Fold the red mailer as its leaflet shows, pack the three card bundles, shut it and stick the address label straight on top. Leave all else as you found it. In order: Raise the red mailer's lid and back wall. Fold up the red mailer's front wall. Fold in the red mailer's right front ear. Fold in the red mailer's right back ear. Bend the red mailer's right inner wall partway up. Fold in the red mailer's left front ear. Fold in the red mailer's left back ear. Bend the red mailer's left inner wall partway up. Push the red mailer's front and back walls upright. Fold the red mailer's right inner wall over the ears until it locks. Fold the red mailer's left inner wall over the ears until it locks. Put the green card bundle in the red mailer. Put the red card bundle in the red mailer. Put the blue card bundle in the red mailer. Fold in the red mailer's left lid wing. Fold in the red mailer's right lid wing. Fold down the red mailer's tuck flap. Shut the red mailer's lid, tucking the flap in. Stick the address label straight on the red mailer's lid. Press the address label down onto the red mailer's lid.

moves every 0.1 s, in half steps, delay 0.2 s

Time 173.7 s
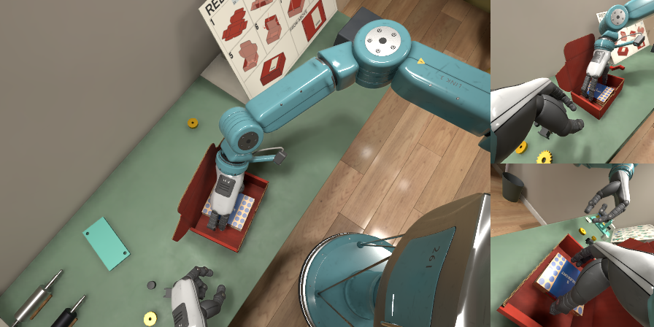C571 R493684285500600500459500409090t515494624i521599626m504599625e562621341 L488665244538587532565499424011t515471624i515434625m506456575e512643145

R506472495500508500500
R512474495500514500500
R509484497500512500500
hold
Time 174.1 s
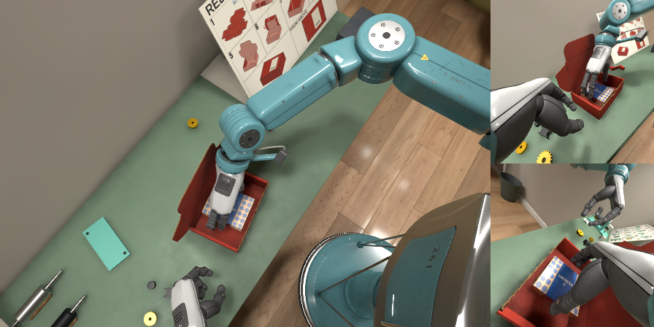C571 R494680284500600500457500410090t515494624i521599626m504599625e562617342 L488665244538587532565499424011t515471624i515434625m506456575e512643145

hold
hold
Lt500502501i500498501
Lt500510502i500488503m500500510
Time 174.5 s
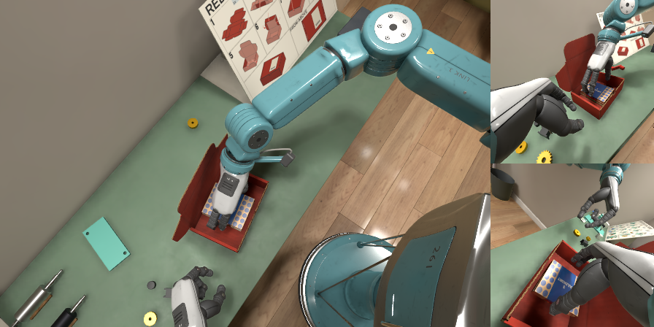C571 R495678284500600500452500412090t515494624i521599626m504599625e564615343 L488665244538587532565499424011t515471624i515434625m506456575e512643145

Lt500524502i500475502m498486534
Lt501531500i503467499m498463547
Lt501530498i505472497m496442539
Lt501521496i506483496m500456519
Lt500511497m501474502
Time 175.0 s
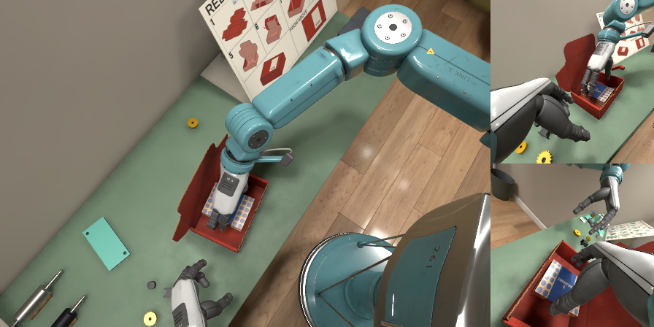C571 R495678284500600500452500412090t515494624i521599626m504599625e564615343 L488665244538587532565499424061t515497626i516405627m504436616e512643145

Lm501487499
hold
Li500496499
Rt500501500 Lt500498501i500498500m500501500
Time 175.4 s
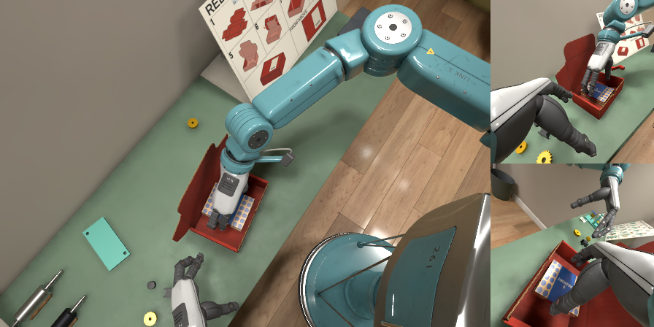C571 R495678284500600500452500412090t515494624i521599626m504599625e564615343 L488665244538587532565499424096t515512623i521398625m504397625e512643145

R500500500500504500500t500505500i500496500m500495500 Lt500489502i500504500m500507500
R500500500500512500500 Lt500483502i500512501m500512500
R500500500500522500500t500505500 Lt500486501m500512500
R500498500500530500500t499505500i500497500m500495500 Lt500490500m500512500
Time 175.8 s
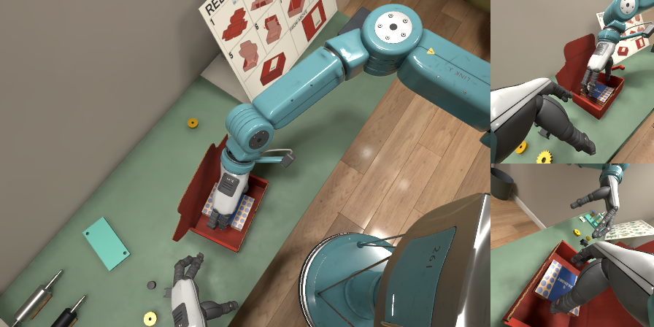C571 R495678284500600500450500413085t516497625i521597626m504597625e564615343 L488665244538587532565499424092t515506624i521401626m504398625e512643145

R503498499501538498500t499505500i500497500m500495500 Lt500492499i500506499m500512500
R503500499501542498500t500505500i500497500m500495500e499450496 Lt500490499i500509499m500512500
R503500499500542500500t500504500i500497500m500495500 Lt500489500i500510500m500512500
R503500499500542500500t500504500i500497500m500495500 Lt500489500i500511500m500512500
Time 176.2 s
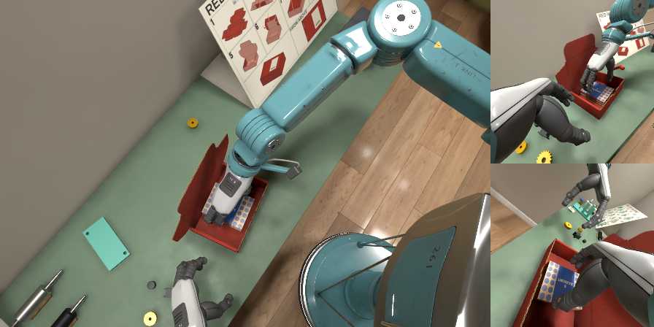C571 R495678284501600500431501428074t515503624i521593626m504591625e565610344 L488665244538587532565499424065t515492625i521411626m504414625e512643145

R503500497501542498500t500504500i500497500m500495500 Lt500490500i500512500m500512500
R501500496501542498500t500504500i500497500m500495500 Lt500491500i500512500m500505500
R501500498501544498500t500504500i500497500m500495500 Lt500498500i500506500m500505500
R501500498500544500500t500504500i500497500m500495500 Lt500498500i500505500
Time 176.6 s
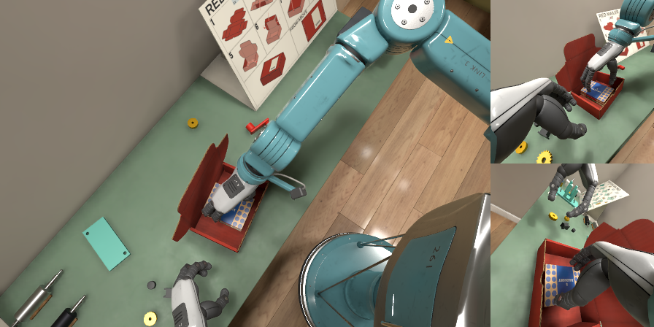C571 R496678284501600500414501448066t515506624i521590626m504586625e564601342 L488665244538587532565499424041t515481624i521423626m504427625e512643145

R501498498500544500500t500504500i500496500m500495500 Lt500500499i500502500m500501500
R503500499501542498500t500504500m500495500 Lt501492499i500507499m500503499
R503500499499542497500t500504500i500496500m500495500 Lt500498500i500501500m500501500
R501500498500542500500t500504500i500496500m500495500e485498481 Lt500495499i500504499m500503499
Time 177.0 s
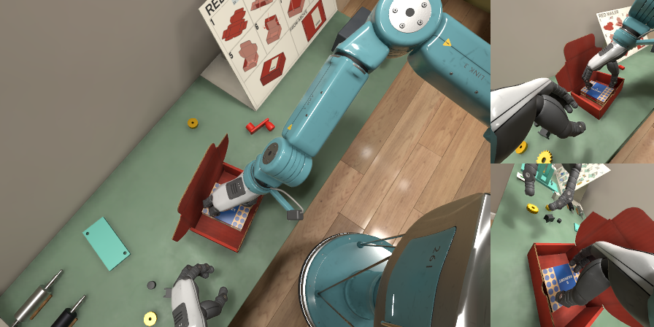C571 R496678283502600500403502478057t515511624i521586626m504580626e563601341 L488665244538587532565499424031t515477624i521431626m504431625e512643145

R503500499500544500500t500504500i500496500m500495500 Lt500502500i500498500m500499500
R503500497501542498500t500504500i500496500m500495500 Lm500499500
R503500499501540498500t500504500i500495500m500495500 L483498507506496495500t500502501
R501500498501540498500t500504500i500495500m500495500 L454496521515488486500
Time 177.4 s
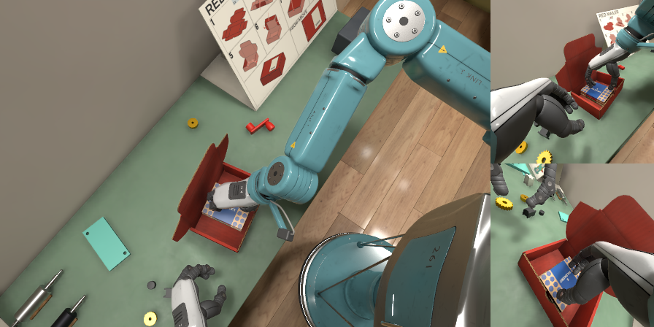C571 R497678283503600499401503513046t515516624i521581626m504573626e560601337 L488665244538587532565499424025t515473623i521434625m504433625e512643145

R501500498501532498500t500504500i500495500m500494500 L424494535524482478500
R500502500500524500500t500504500i500494500m500494500e489498482 L405492543531476474500
R500500500500514500500t500504500i500494500m500494500 L398492550534474473500
Rt500505500i500494500m500494500 L395492553534476473500
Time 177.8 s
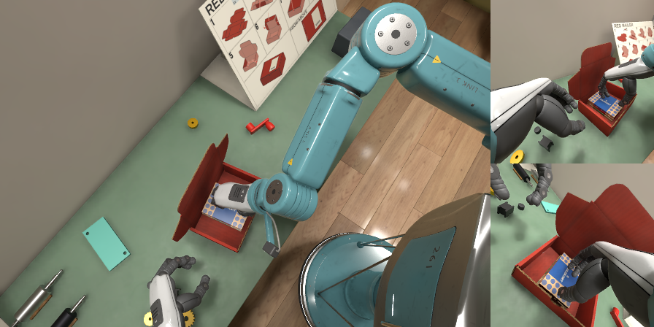C571 R497678283503600498408504538035t515520625i521575626m504567626e556602332 L476663250544577546572500431027t515474624i521432625m504432625e511646150

R497506501t500505500i500494500m500494500 L418494560523486480500
R490518505t500505500i500494500m500494500 L455498570511502491500
R487524507t500505500i500494500m500494500 L490500566503510499500
R487526507t500505500i500493500m500494500 L510500554500510500500
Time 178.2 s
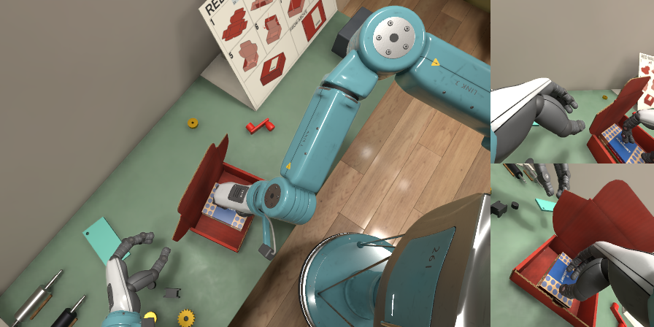C571 R496678283503600498409504542023t515526625i521568626m504559626e555602331 L458661262549558565580499440027t515474624i521432625m504432625e506650166

R492526504t500505500i500493500m500494500 L515500532500506500500
R496528501t500505500i500494500
R500532500t500505500i500495500m500498500
Rt500506500i500496500
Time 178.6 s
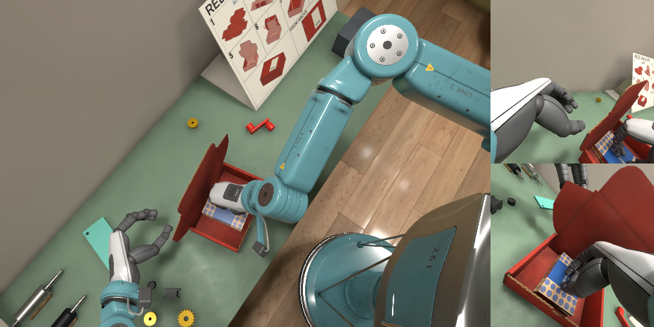C571 R494682284502600499409502542008t515531625i521558625m504551625e555605330 L460661272554557562576499435027t515474624i521432625m504432625e504649178

Rt500507499i500495500
Rt501509499i500495500
Rt501510499
hold
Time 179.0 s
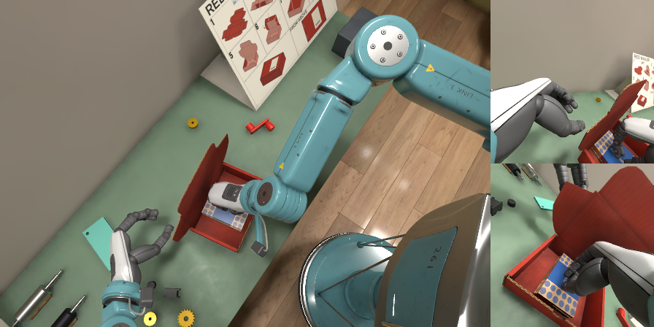C571 R493682284502600498409503542005t514532625i521554626m504550625e555606330 L460661272554557562576500435027t515474624i521432625m504432625e504649178

Rt501508499
Rt502511496i500493497m500497498
Rt503519492i499487494m500494497
Rt504525488i498483492m501492496
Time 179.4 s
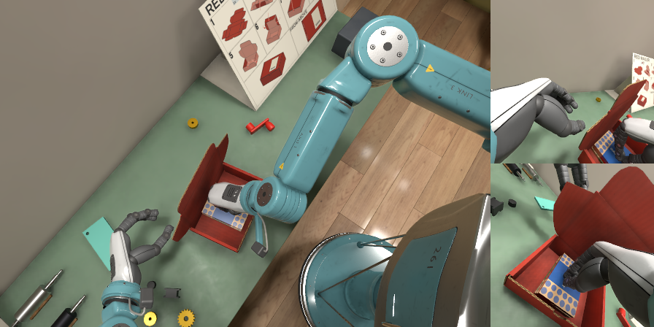C571 R493682284502600498409503542000t514540625i521551625m504550625e554606330 L460661271554557562576500435027t515474624i521432625m504432625e504649178

L496500501
hold
hold
hold
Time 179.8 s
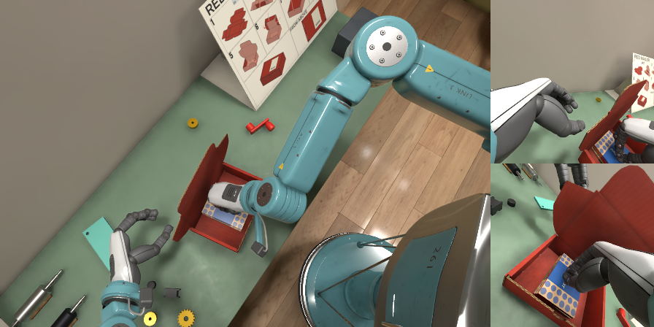C571 R493682284502600498409503542000t514543623i522548624m505548624e554606330 L460661271554557562576500435027t515474624i521432625m504432625e504649178

Rt504522490
hold
hold
hold
hold
hold
hold
hold
Ri497487493
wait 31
L509502490501500504500
L521500479504500508500
L531502476
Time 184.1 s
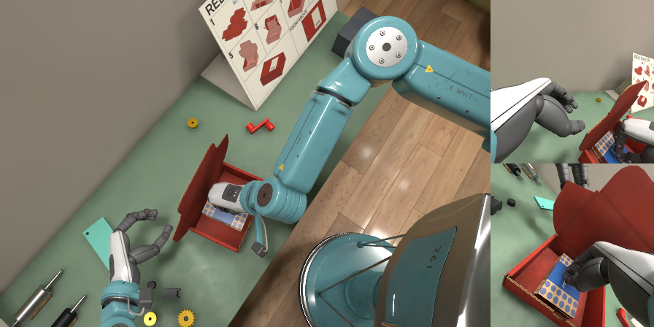C571 R493682284502600498409502542000t514545622i522547624m505548624e554606330 L460661271554557562576500435027t515474624i521432625m504432625e504649178

L535504482
L536504492500500500500
L535502503e508502475
L532502512500502500500t500502500
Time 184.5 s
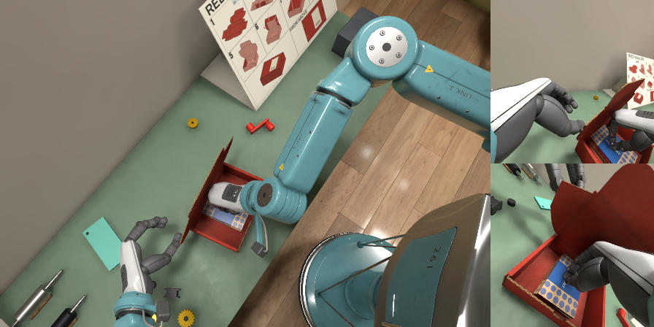C571 R493682284502600498409502542000t514545622i522547624m505548624e554606330 L466661267551558563576504435027t515474624i521432625m504432625e507652170

L525504520
L518504522499498497500
L512502521501490498500t502502500
L510502520501482498500
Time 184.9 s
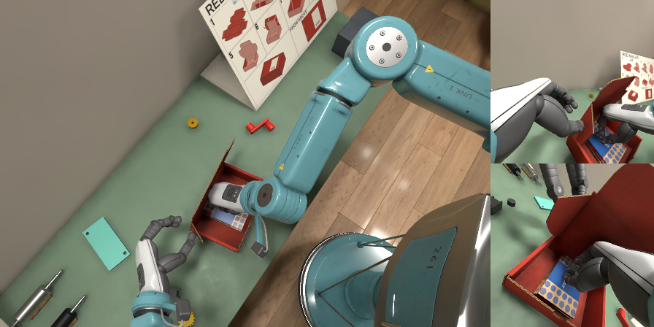C571 R493682284502600498409502542000t514545622i522547624m505548624e554606330 L473661269551558563576504435027t513474624i521432625m504432625e508653167

L509502519500478500500t503501501
L509502518500480500500t503501501
L508502515501486498500t504501501
L503502511501492498500
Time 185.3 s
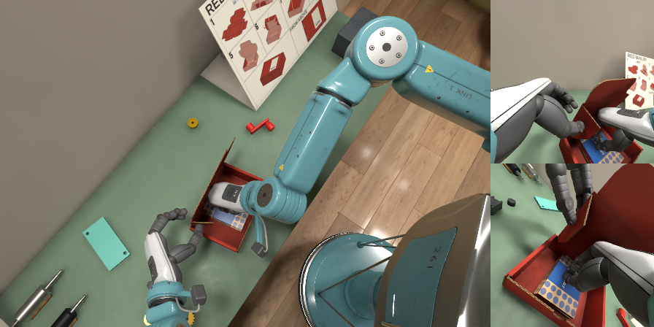C571 R493682284502600498409502542000t514545622i522547624m505548624e554606330 L475661273544558568582503443028t513475624i521432625m504432625e509654166

hold
Lt502500500
hold
L497502501500498500500t500499500i500502500m500502500
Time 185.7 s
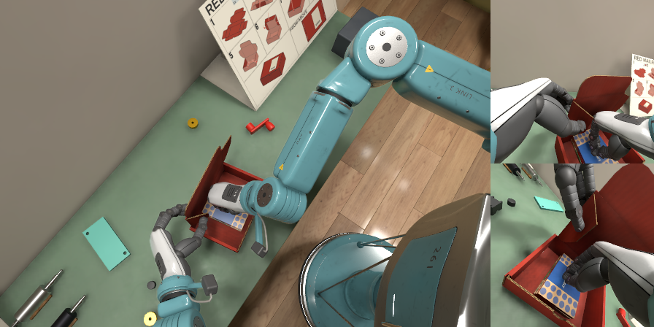C571 R493682284502600498409502542000t514545622i522547624m505548624e554606330 L476661275540558571586503449028t516475625i521432625m504432625e510655166

L500504506500496500500t499499500i500504500m500504500
L503504509500492500500i500504500m500505500
L505504512500490500500i500504500m500505500
L502502513500490500500i500504500m500505500
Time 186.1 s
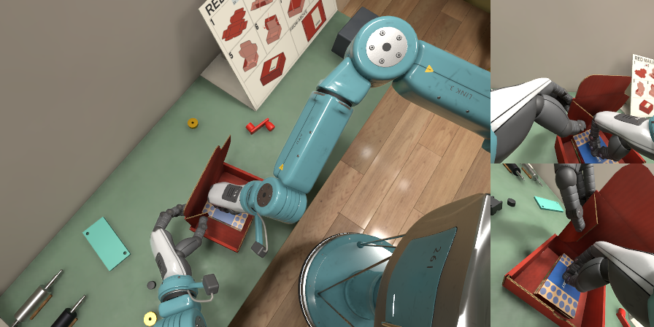C571 R493682284502600498409502542000t514545622i522547624m505548624e554606330 L476661275539558572587503450027t516475625i521433625m504433625e510656166

L496502511500490500500t500496499i500501500m500499500
L495502509500492500500t501493498i500502499m500499499
Lt501491498i500503499m500501499
L497502503500498500500
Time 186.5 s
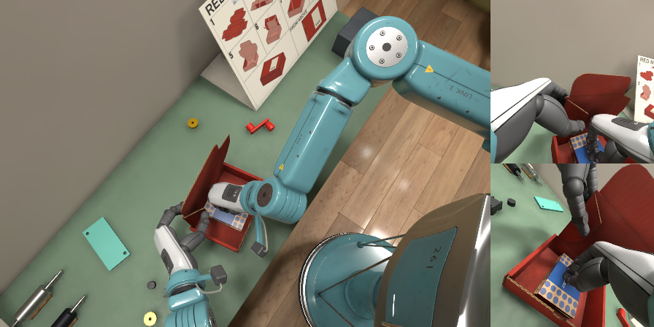C571 R493682284502600498409502542000t514545622i522547624m505548624e554606330 L477661277534558575590504457020t515474624i521438625m504439625e511657167

Li500504499
Lt500495499i500504499
Lt500494499i500505499m500502500
Lt500493499
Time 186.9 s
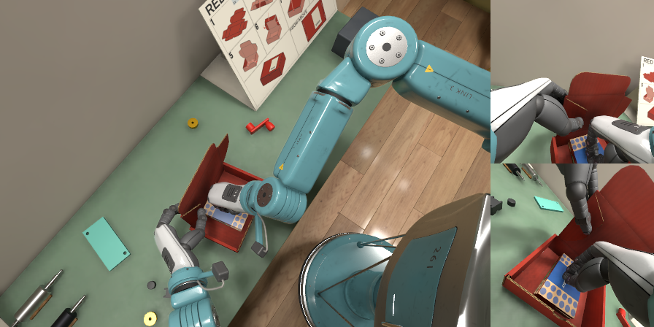C571 R493682284502600498409502542000t514545622i522547624m505548624e554606330 L477661278532558575591504459013t515468623i521440625m504439624e511658168

Lt500497499i500502499m500501500
L498502499t500501500i500499500m500499500
L499502496500502500500t500504500i500497500m500498500
L499502491500508500500t500504500i500497500m500497500
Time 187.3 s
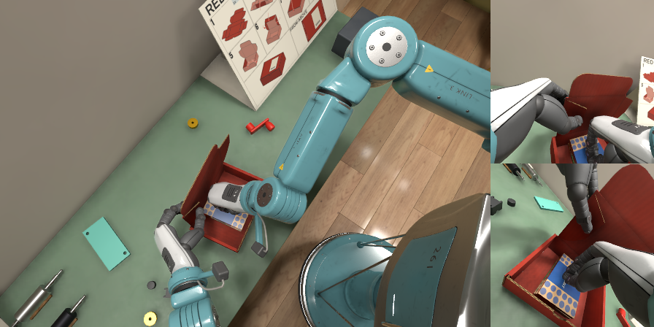C571 R493682284502600498409502542000t514545622i522547624m505548624e554606330 L477661278532557575591504459008t516464623i521442624m504441624e511658168

L495502488500514500500t500504500i500497500m500497500
L491504481498518499500t500503500i500498500m500497500
L488504477498522499500t500503500i500498500m500497500
L483502476498526499500
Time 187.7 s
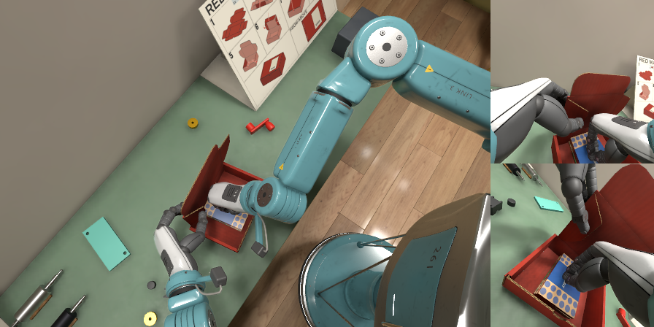C571 R493682284502600498409502542000t514545622i522547624m505548624e554606330 L477661276536557574589504454017t515470623i521437625m504438624e511657166

L479500472500524500500i500499500
L479500466500514500500
L493504462496504505500t500499500i500499500m500498500
L525510460484500518500t500500501i500499500e506480447
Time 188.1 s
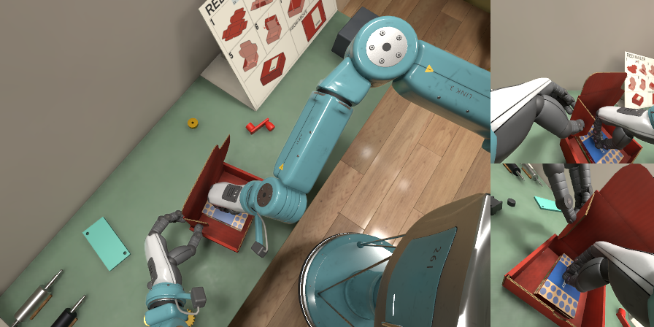C571 R493682284502600498409502542000t514545622i522547624m505548624e554606330 L474661271548558566580503440022t515473623i521435625m504435624e509653165

L555516459471498533500t500501501i500498501m500498501
L573520454463498543500t500502501m500498501
L575520455463498543500i500498500
L560516462470498535500i500499500
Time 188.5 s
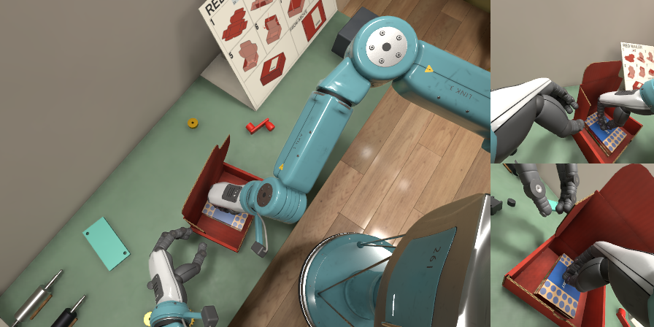C571 R493682284502600498409502542000t514545622i522547624m505548624e554606330 L477662263543567560578506438024t515472624i521434625m504433624e510649155

L537510476480498523500t500501500
L516506490
hold
hold
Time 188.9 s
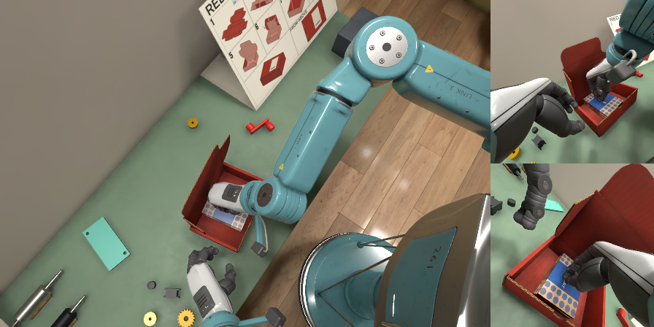C571 R493682284502600498409502542000t514545622i522547624m505548624e554606330 L491667253518589542577514437027t515474624i521432625m504432625e512646147

hold
R506512502t504518491i497489494m500496497 Lt500496500i500505500m500505500
R508496502t503506496i498498498m500504499e502488501 Lt500495500
R506490500501498498500t501489501i499512501m499511500 Li500506500m500505500
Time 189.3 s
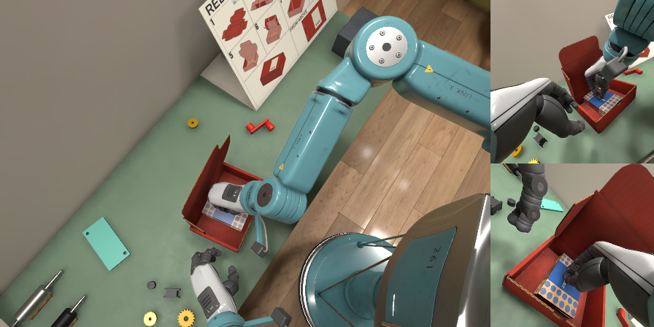C571 R493682284502600498409502542000t514545622i522547624m505548624e554606330 L492667252517590541577514437028t515475624i521432626m504432625e513646147

R505484497501498503500t500479503i497520502m499515501 Lt500496500i500506500m500505500
R512486495505500512500m499512501 Lt500496500i500506500m500505500
R525488495510500522500m500511501 L501502503499500502500i500506500m500505500
R550480493515494532500i499504500m500506501e510496516 L512506516493496508500t500496500i500506500m500505500
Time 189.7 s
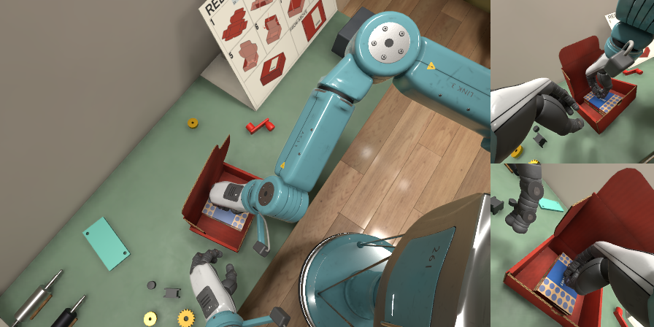C571 R494680284502600499409503541003t515538623i522557625m505557624e555604330 L491667253517590541577514437017t515470624i521438626m504437625e512646147

R575466496514484534500e520500529 L526510536484492516500t500496500i500506500m500505500
R588458520505464518500e558480575 L543516562475486526500t500496500i500506500m500505500
R589458551494448498500e607456612 L550520581469478532500t500496500m500506500
R573464582480452490500 L535524595470472528500t500496500i500503499
